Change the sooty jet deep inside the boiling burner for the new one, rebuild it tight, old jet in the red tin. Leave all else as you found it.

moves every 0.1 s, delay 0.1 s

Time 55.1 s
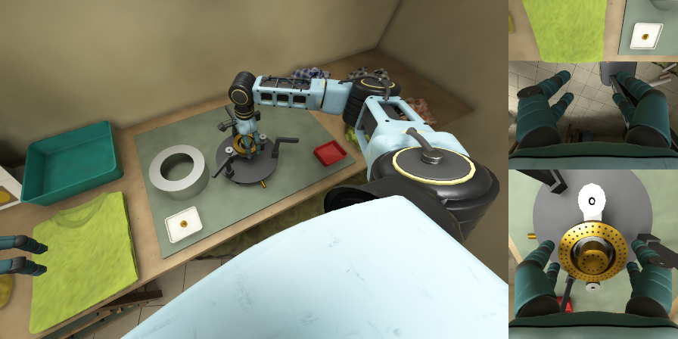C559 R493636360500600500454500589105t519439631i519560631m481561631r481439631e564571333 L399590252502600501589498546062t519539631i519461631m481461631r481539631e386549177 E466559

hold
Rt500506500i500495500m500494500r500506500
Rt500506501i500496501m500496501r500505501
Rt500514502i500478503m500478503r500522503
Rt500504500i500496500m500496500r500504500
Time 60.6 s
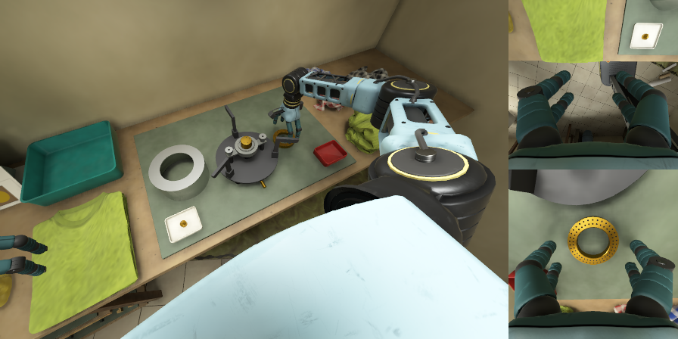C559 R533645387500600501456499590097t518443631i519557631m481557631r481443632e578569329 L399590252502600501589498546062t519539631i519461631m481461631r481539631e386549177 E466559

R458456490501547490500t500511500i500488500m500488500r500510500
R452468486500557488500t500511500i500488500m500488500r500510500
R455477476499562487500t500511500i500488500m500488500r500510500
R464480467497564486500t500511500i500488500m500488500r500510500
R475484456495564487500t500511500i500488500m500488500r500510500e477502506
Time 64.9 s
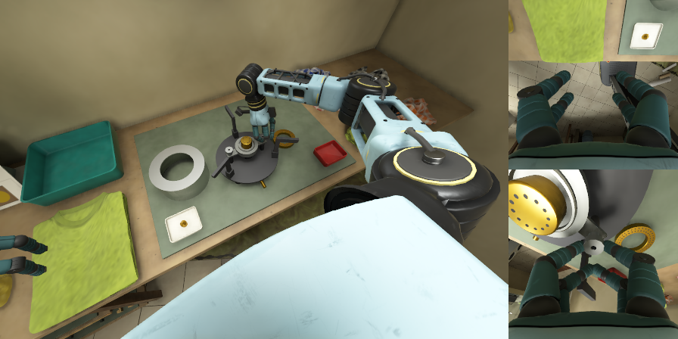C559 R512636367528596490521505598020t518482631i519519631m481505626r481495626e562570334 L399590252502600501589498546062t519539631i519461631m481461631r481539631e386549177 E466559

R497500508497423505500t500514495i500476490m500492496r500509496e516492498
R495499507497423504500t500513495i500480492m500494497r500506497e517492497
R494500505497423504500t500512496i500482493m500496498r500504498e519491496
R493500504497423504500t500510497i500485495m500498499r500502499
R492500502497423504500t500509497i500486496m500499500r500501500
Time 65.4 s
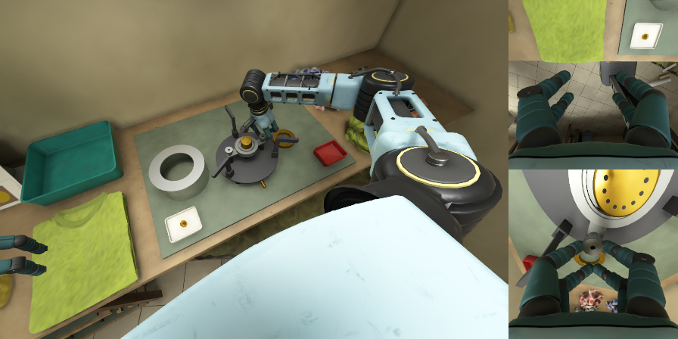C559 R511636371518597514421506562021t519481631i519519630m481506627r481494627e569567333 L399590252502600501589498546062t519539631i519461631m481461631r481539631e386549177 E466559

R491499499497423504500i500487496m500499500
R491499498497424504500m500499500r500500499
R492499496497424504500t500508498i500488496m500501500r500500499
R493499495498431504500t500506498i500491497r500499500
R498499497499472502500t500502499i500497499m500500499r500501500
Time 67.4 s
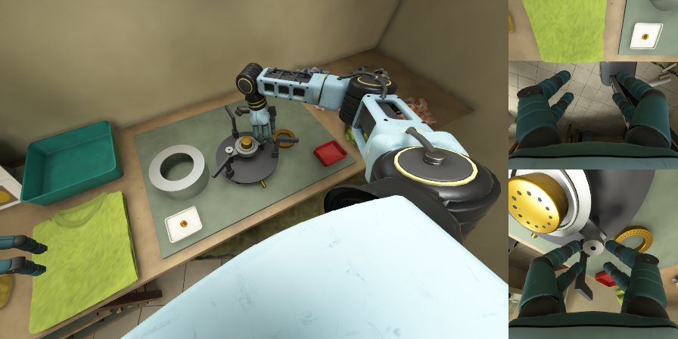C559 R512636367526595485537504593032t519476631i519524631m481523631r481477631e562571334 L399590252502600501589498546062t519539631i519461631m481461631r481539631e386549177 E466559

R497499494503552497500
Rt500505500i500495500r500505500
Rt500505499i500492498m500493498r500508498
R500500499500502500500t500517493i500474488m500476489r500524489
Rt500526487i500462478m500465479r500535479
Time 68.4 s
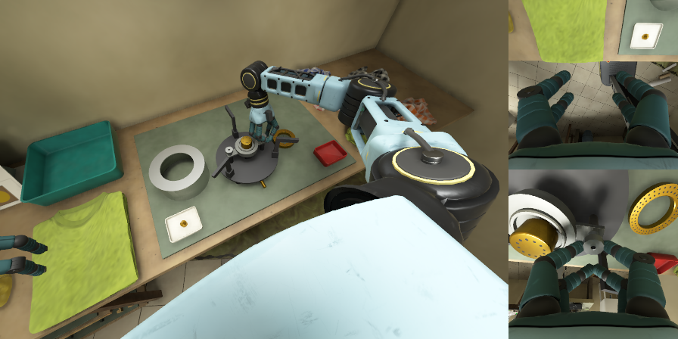C559 R511636365520595476574501567021t519482630i519519631m481506626r481495626e562571334 L399590252502600501589498546062t519539631i519461631m481461631r481539631e386549177 E466559

R503499509497424505500m500492496r500507496e505492501
R501499509497424504500t500513495i500478491e507491501
R499499508497424504500i500479491m500493497r500507497e513490499
R497499508497424504500m500494497r500506497e515492498
R495500506497424505500i500480492e519492496
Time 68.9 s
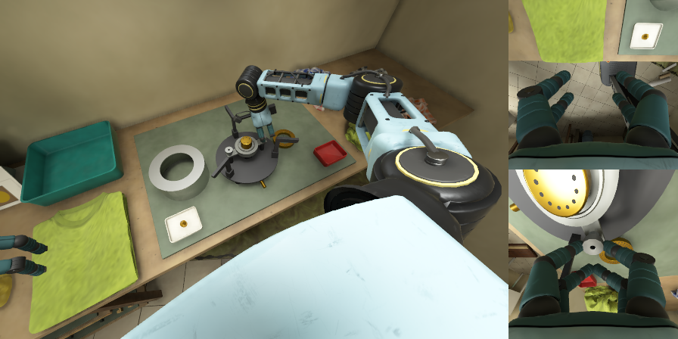C559 R512636369527596501475506597022t519481630i519519630m481506626r481494626e564569334 L399590252502600501589498546062t519539631i519461631m481461631r481539631e386549177 E466559

R493500505497424504500e520492495
R492499503497424504500m500493497r500507497
R491499501497424504500
R491499499497423504500
R491499497497423504500
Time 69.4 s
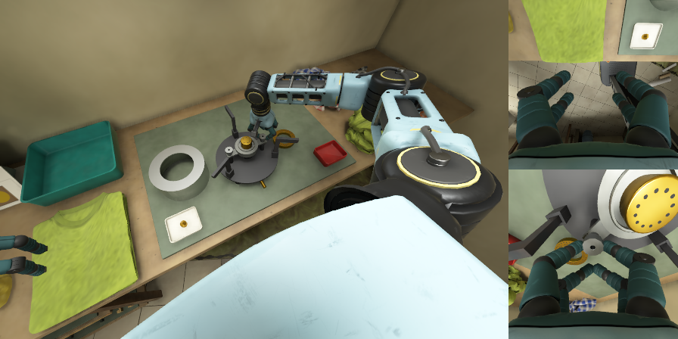C559 R509636372509598518402505521022t519481630i519519630m481506626r481494626e573565332 L399590252502600501589498546062t519539631i519461631m481461631r481539631e386549177 E466559

R492499495497424504500
R493499494497432504500t500510496i500485494m500495497r500505497
R498499497499473502500t500503499i500495498m500498499r500502499
R503499500500520499500t500499500i500501500m500501500r500499500e495498503
R507499502502556497500t500497500i500503500m500503500r500497500
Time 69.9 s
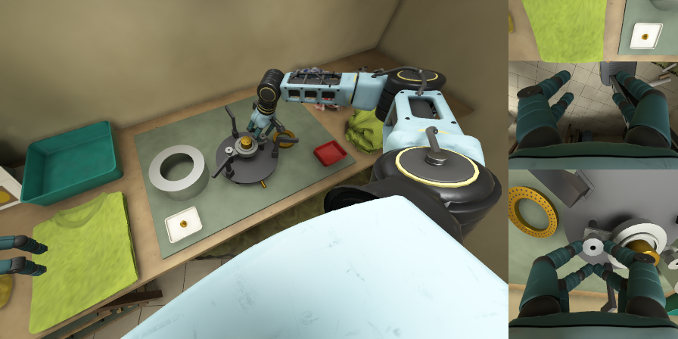C559 R505636371487598512427499432022t519481630i519519631m481506626r481494626e578564329 L399590252502600501589498546062t519539631i519461631m481461631r481539631e386549177 E466559

R509499502503571496500t500496500i500503500m500504500r500496500
R509499501503575496500
R510499499503576495500t500499500m500504501r500496501
R509499497503576495500m500509503r500491503
R509499495503577495500m500510503r500489503e477506507
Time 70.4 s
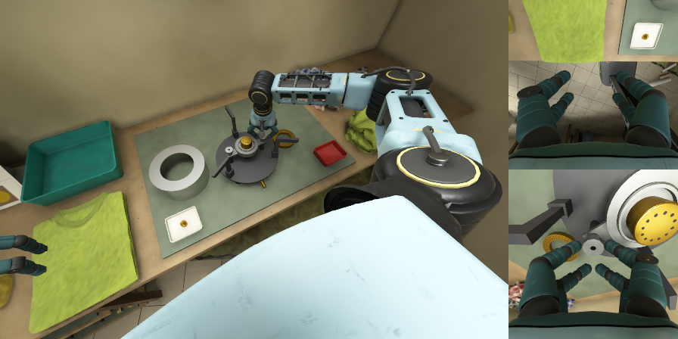C559 R509636372508598518402504517031t519476630i519523631m481511627r481489627e573565332 L399590252502600501589498546062t519539631i519461631m481461631r481539631e386549177 E466559

R507498493504577495500m500509503r500490503
R506498491504576495500m500506502
R504498490503576495500m500504501r500496501
R502499490503576496500t500500501m500503501
R500499490503576495500e486506502
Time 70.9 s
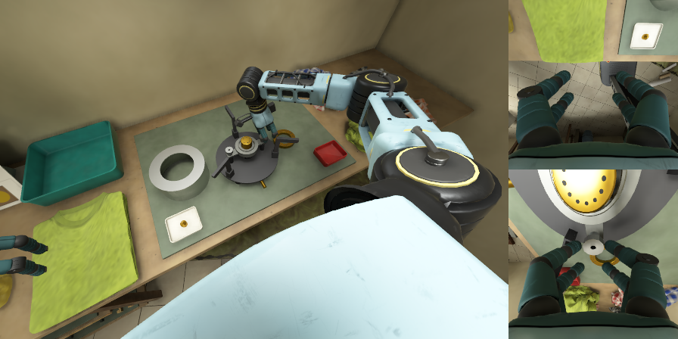C559 R512636369527596501472507596031t519477630i519523631m481522630r481478630e565569334 L399590252502600501589498546062t519539631i519461631m481461631r481539631e386549177 E466559

R499499490503576495500e493505500
R497499491503576495500e496504500
R495500492503572496500
R496499495502552497500
hold
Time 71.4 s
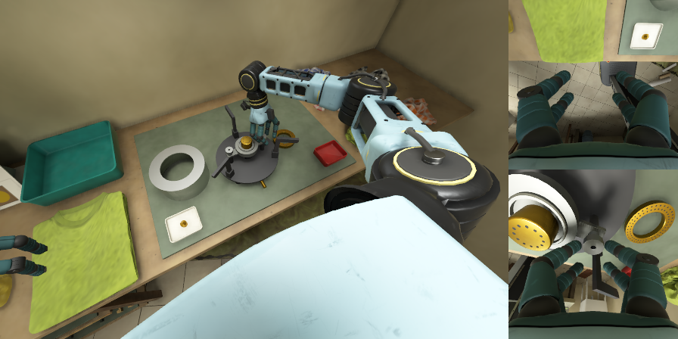C559 R511635365520595477573501569031t519476631i519523631m481523631r481477631e562571334 L399590252502600501589498546062t519539631i519461631m481461631r481539631e386549177 E466559

hold
hold
hold
hold
Rt500506500i500496501m500495500r500504501
R501500499
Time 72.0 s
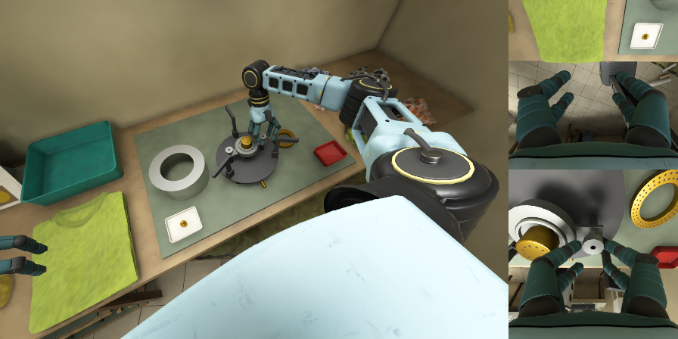C559 R510635364515595473587500549031t519476631i519523631m481523631r481477631e563572333 L399590252502600501589498546062t519539631i519461631m481461631r481539631e386549177 E466559

Ri500496500m500495500r500504500
Rt500505498i500494498m500495498r500505498
Rt500512495i500482493m500484494r500516494
Rt500519491i500472487m500476488r500525488
R502499500500487501500t500519492i500472487m500479489
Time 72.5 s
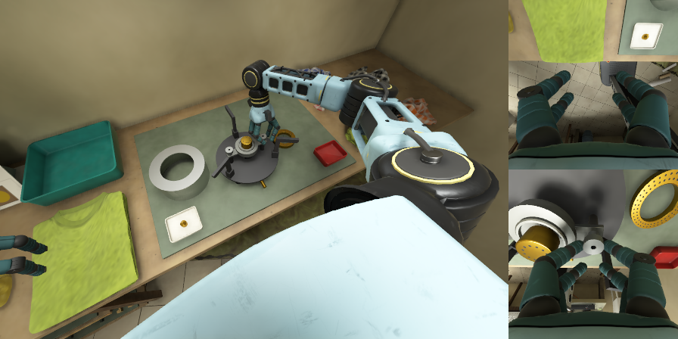C559 R510635364515595473587500549023t519481631i519520631m481514629r481485629e563572333 L399590252502600501589498546062t519539631i519461631m481461631r481539631e386549177 E466559

R504499502499464502500m500487494r500513494
R506499505498442503500t500517494i500474489m500490496r500510496
R506499507498430504500t500515495i500478491m500493497r500507497
R504499508497425504500i500477490m500492496r500508496e503492501
R502499509497424504500t500515495i500479492m500494497r500506497e506491501
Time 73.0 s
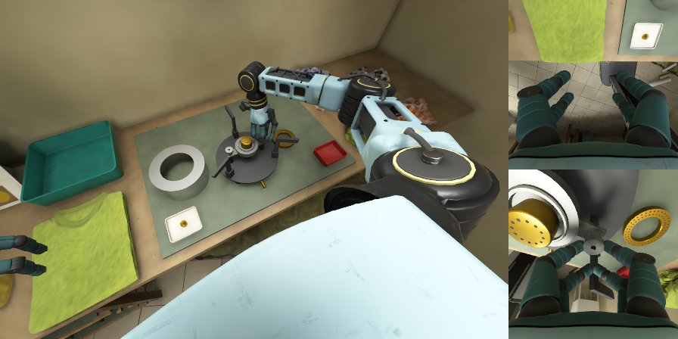C559 R512636366525595483550503587022t519482631i519519631m481506626r481494626e562571334 L399590252502600501589498546062t519539631i519461631m481461631r481539631e386549177 E466559

R500500509497424504500t499513495i500481493m500496498r500504498e510490500
R498500508497424504500t499512496i500483494m500497499r500503499
R496500507497424504500t500511496i500484494m500499499r500502499
R495500506496424504500i500485495m500499500r500501500
R493500505496424504500t500510497m500499500
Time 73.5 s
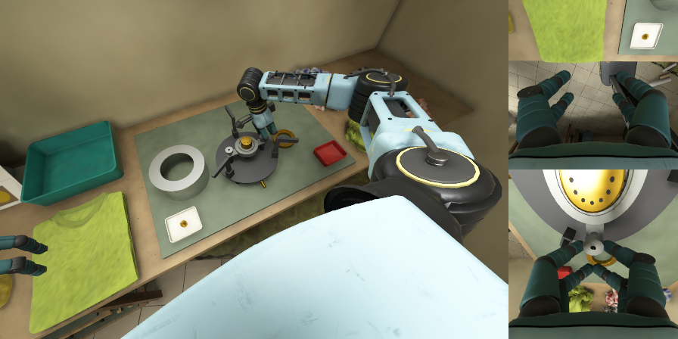C559 R512636370524597508445506583022t519481631i519519631m481506627r481493627e567568334 L399590252502600501589498546062t519539631i519461631m481461631r481539631e386549177 E466559

R492499503496424504500i500486496m500499500
R491499501497424505500r500501500e520491494
R491499499497424505500i500487496m500500499r500499500e518491494
R491499497497424505500t500509497i500488496m500501500
R492499495497424504500i500489496r500498500
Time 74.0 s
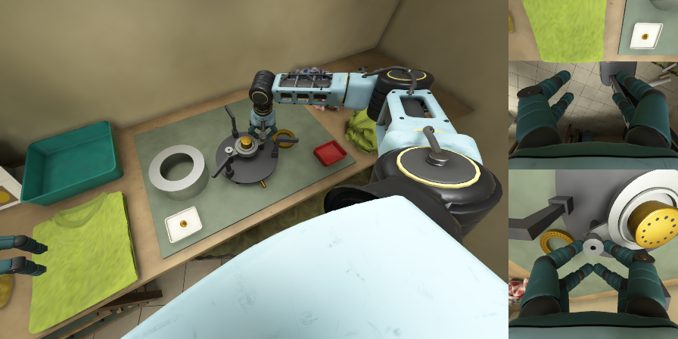C559 R508636372501598518401503488022t519481631i519520631m481507627r481493627e575564331 L399590252502600501589498546062t519539631i519461631m481461631r481539631e386549177 E466559

R495499496499450503500t500504499i500494498r500499500
R500499499501496501500t500500501i500499500m500499500r500501500
R505499501502540498500t500498500i500502500m500502500r500499500
R508499502502565496500t500496500i500504500m500504501r500496501
R509500501503574496500t500495500i500505500m500510502r500490502e484504507
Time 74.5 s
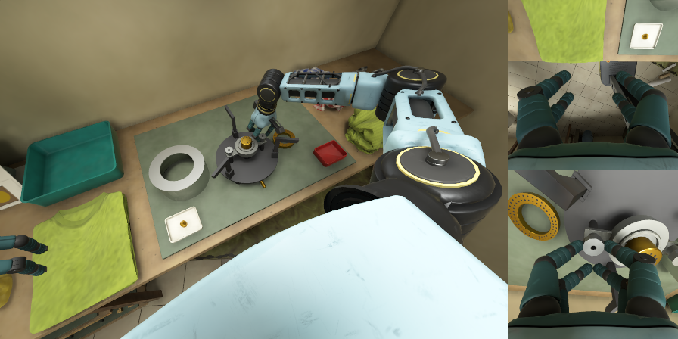C559 R506636372490598515416500445025t519480632i519521631m481508627r481492627e578564330 L399590252502600501589498546062t519539631i519461631m481461631r481539631e386549177 E466559

R509499500503576495500t500496500i500504500m500511503r500489503e480504508
R509499498503577495500t500499500i500501500m500511503r500490503e478505508
R509498496503577495500i500499500r500493502e477507507
R508499494504576495500m500505501e477509506
R507499492504576495500r500497500e479508505
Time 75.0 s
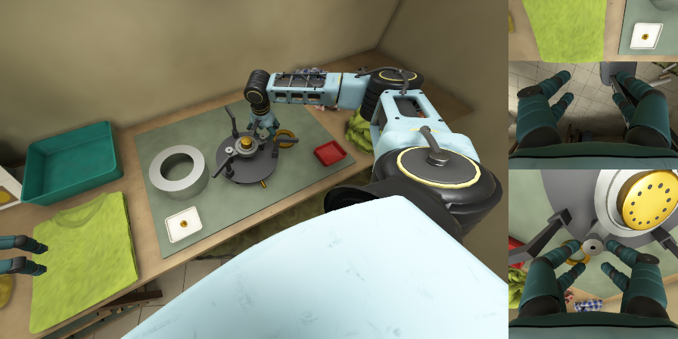C559 R510636372515598515413506549034t519475632i519525631m481521630r481479631e570566333 L399590252502600501589498546062t519539631i519461631m481461631r481539631e386549177 E466559

R505499491503576495500e480508504
R503499490503576495500e484507502
R501499490503576495500e486508501
R499499490503576495500e489506501
R497499491503576495500
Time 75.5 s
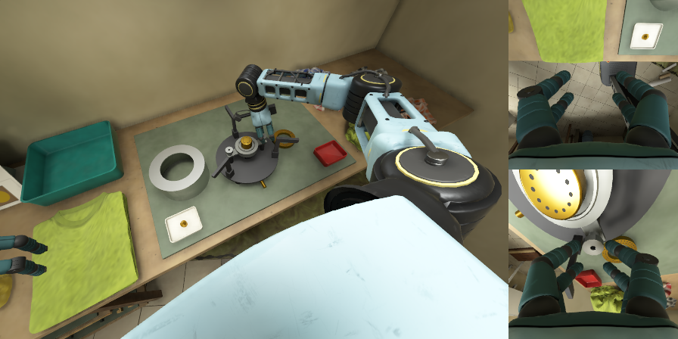C559 R512636368528596493505506600033t519476632i519524631m481523631r481476631e563569334 L399590252502600501589498546062t519539631i519461631m481461631r481539631e386549177 E466559

R496499491503576495500
R496499493503563496500t500506499i500494499m500496500r500505500
R498499496502539498500i500494499
R499499498501518499500t500506500i500495500m500496500
Rt500503499i500495499m500496499r500504499
